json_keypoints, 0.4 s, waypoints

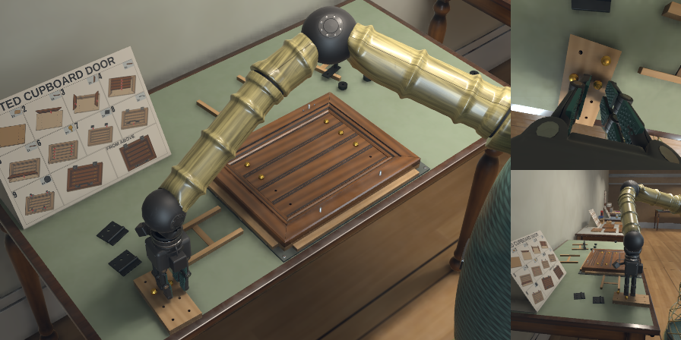R 760 151 39, 0 0 -100, -51 -86 0, 28. Base. Camera 200 982 1361, 29 -65 -70, -91 -41 1
{"arm": {"points": [760.3, 151.1, 158.8, 772.7, 171.4, 38.8, 748.3, 130.5, 38.9]}, "base": [0.0, 0.0, 0.000]}

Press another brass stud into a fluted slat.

{"arm": {"points": [760.9, 151.4, 158.6, 767.9, 162.6, 38.6, 754.1, 139.8, 38.6]}}
